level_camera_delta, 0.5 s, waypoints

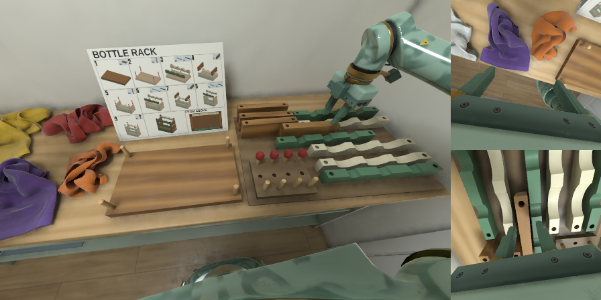R 347 324 389, -1 100 -1, 21 -1 -98, 37. L -516 174 169, 0 100 0, 98 0 20, 110. Base. Camera 444, 0 80 61, 100 0 0

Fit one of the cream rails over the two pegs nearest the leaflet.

R602527551501513499500 L500500500 B500500500
